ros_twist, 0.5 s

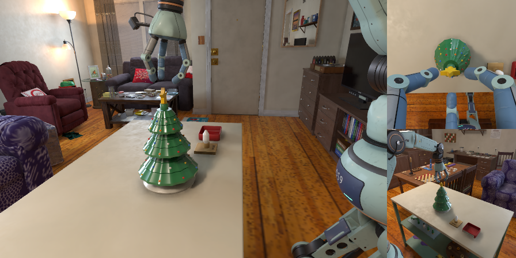R 556 47 1103, 17 2 -98, -56 -82 -11, 47, tips 0 -31 146, 27 16 147, -27 16 146. Base. Camera 385 638 1176, 15 -93 -34, -99 -15 -3

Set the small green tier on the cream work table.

twist: {linear: {x: 0.008, y: 0.006, z: -0.069}, angular: {x: -0.04, y: 0.31, z: 0.00}}
gripper: {position: 0.047}
thumb: {thumb_x: 0.000, thumb_y: 0.000, thumb_z: 0.000}
index: {index_x: 0.000, index_y: 0.000, index_z: 0.000}
middle: {middle_x: 0.000, middle_y: 0.000, middle_z: 0.000}
cmd_vel: {linear: {x: 0.000, y: 0.000}, angular: {z: 0.000}}
